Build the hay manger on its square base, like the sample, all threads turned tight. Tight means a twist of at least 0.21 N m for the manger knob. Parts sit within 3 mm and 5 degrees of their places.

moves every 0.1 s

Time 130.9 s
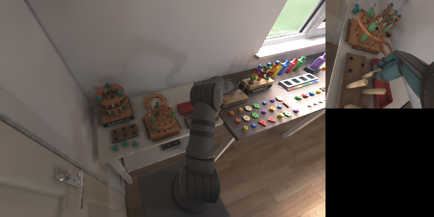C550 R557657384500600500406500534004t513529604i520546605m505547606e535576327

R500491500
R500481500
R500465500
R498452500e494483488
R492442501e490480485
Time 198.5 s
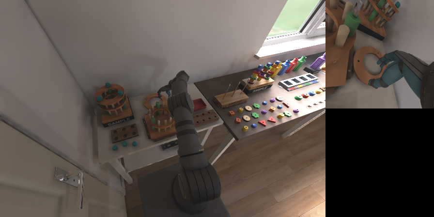C550 R502666415500600500406500533048t513509604i520569605m506570605e517597336

R500535501
R500521500
hold
hold
hold
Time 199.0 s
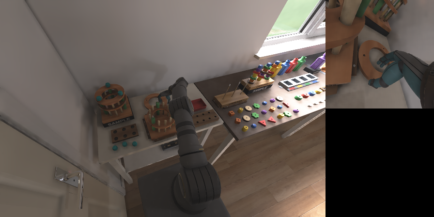C550 R502677415500600500406500534048t513509604i520569605m506570605e518603337

hold
R500505500t500503500i500497500m500497500
R500510500t500505500i500498500m500498500
R501515500t500503500i500498500m500498500
R501515500t500505500i500498500m500498500
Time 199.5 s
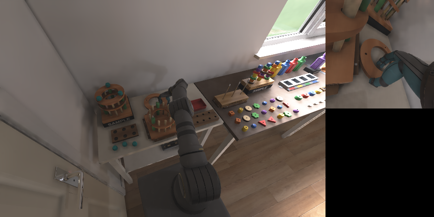C550 R502681415500600500406500534042t513512604i520567605m506567605e519605337

R501510500t500500501i500499500m500499500
Rt500499500
hold
Rt500503500i500497500m500497500
Rt500505500i500495500m500495500
R500500500i500495500m500495500
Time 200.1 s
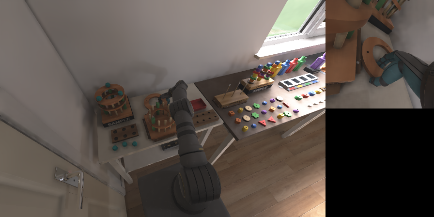C550 R502683415500600500406500534036t513515605i520564605m505564605e519606337

Rt500504500i500494500m500495500
Rt500499500i500494500m500501500
Rt500503499i500498499m500498499
Rt501511498i499497499m500496499
Rt501514498i499496499m500494499
Rt500510498i500496499m500496499
Rt500511498i500495499m499495498
hold
Rt501511498
Rm500494499
Rt501512498
hold
R500494500i499494499m500494498
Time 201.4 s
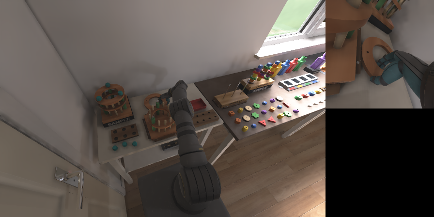C550 R502683415500600500406500534031t513518604i520560605m505561605e519607337

R500486500t501512497
R500471500e493482497
R500454500t501513497
R500440500m499493498
R500431500500500500500t501513497i500493498
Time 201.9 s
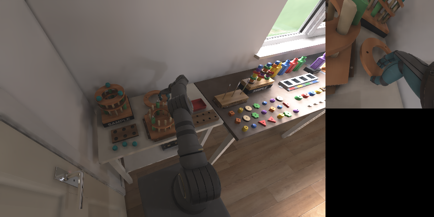C550 R502670415500600500406500534030t513518604i520560605m506562605e517599336

R500428499t501515497i500492498m500492497
R500426497
R502432493500497500500
R504442486500493501500
R506457481499487501500
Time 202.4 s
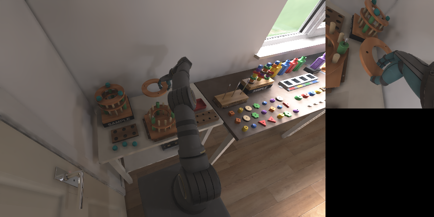C550 R502645414500600500405500532030t513518604i520560605m506561605e517585331

R506472479499482501500
R506483479499478501500
R506490480500476502500
R506494479500475502500e504504503
R507498477499475502500
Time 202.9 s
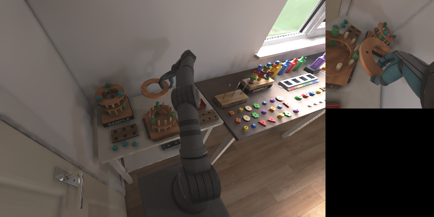C550 R504635406499600500400499506030t513518604i520560605m506562605e520582331

R506499476499475501500
R507501475499475501500
R507502474499476501500
R507502474499476502500
R507502474499476502500
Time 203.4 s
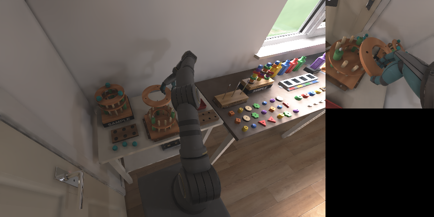C550 R507635396498600499404498471030t513518604i520560605m506562605e519582330

R507502474500475502500
R506502476500476501500
R505502479500477501500
R504505483499481501500
R504510487
